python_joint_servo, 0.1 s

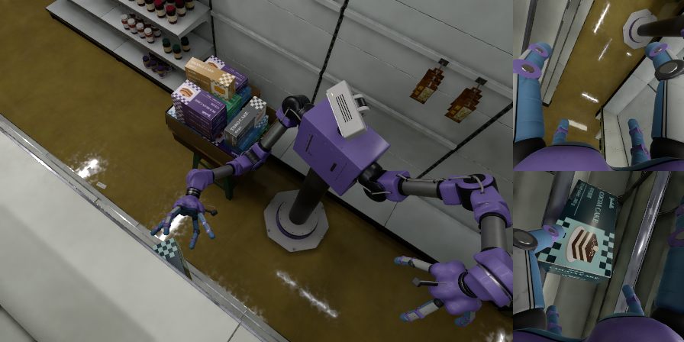R joints 32 4 95 -137 59 149, 807 -112 1249, 77 64 4, 25 -35 90, 156, tips 0 -88 179, 146 0 158, 0 88 179, -146 0 157. L joints 12 145 71 -110 160 -172, 340 567 1557, 0 0 -100, 0 -100 0, 195, tips 0 110 179, 110 0 179, 0 -110 179, -110 0 179. Camera 803 264 2510, -31 -29 -91, -76 65 5
right.servo_j([0.566, 0.065, 1.664, -2.387, 1.028, 2.606])
right.gripper.move(0.156)
right.move_thumb(0.000, -0.088, 0.179)
right.move_index(0.146, 0.000, 0.158)
right.move_middle(0.000, 0.088, 0.179)
right.move_ring(-0.146, 0.000, 0.157)
left.servo_j([0.210, 2.524, 1.243, -1.917, 2.788, -3.010])
left.gripper.move(0.195)
left.move_thumb(0.000, 0.110, 0.179)
left.move_index(0.110, 0.000, 0.179)
left.move_middle(0.000, -0.110, 0.179)
left.move_ring(-0.110, 0.000, 0.179)

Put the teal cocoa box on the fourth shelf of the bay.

right.servo_j([0.616, 0.076, 1.608, -2.415, 1.063, 2.658])
right.move_thumb(0.000, -0.087, 0.178)
right.move_index(0.145, 0.000, 0.159)
right.move_middle(0.000, 0.088, 0.178)
left.servo_j([0.210, 2.524, 1.242, -1.918, 2.789, -3.010])
